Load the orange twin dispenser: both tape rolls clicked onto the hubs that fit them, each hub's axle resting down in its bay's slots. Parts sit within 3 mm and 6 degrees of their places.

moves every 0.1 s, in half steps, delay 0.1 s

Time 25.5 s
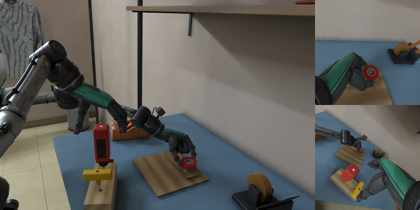C521 R463575397500600499595500530096t515488623i521606624m504606625r487607622l472604602e437557309 L530621433538572442417498444029t512484624i514423625m506455563r490457556l478458551e413580483

L498512499
L498510499e501498498
L498510499
L500508500
L500512500
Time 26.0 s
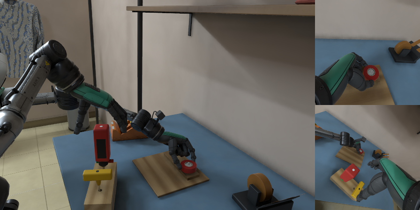C521 R463575397500600499595500530096t515488623i521606624m504606625r487607622l472604602e437557309 L529624432538572442417499444029t512484624i514423625m506455563r490457556l478458551e413581482

L500510500
L500514500
L500518500
L500522500
L500526500
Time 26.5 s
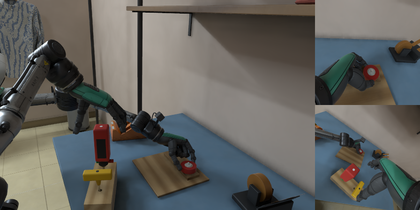C521 R463574397500600499595500530096t515488623i521606624m504606625r487607622l472604602e437557309 L529625433539571441417499444029t514484624i514423625m506455563r490457556l478458551e413582482

L500530500
L501534498
L501538498t504457485i507543484
L501540498
L502544497
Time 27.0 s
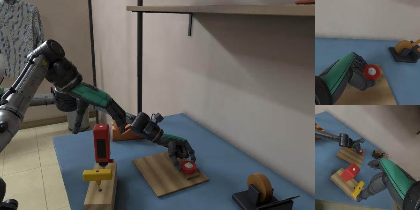C521 R462574397500600499595500530096t515488623i521606624m504606625r487607622l472604602e437557309 L529626433539571441417500444029t518484625i515424625m506455563r490457556l478458551e413583482

R506502501 L505494496499500502500
hold
hold
hold
hold
